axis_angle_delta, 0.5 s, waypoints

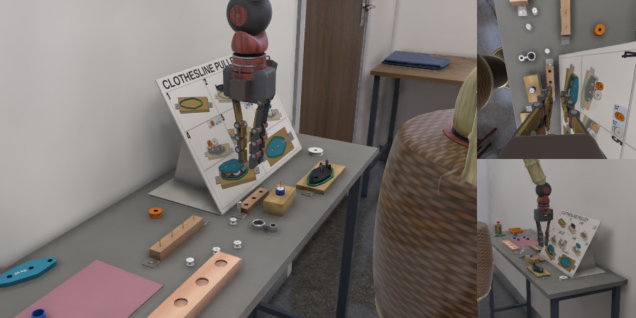R 448 164 880, -1 -1 -100, 92 39 -1, 18. Camera -269 751 1264, 73 -57 -39, -61 -79 0

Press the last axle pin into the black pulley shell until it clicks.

position: -4.0 6.0 -3.5; rotation: 0.79 0.18 0.59 0.8
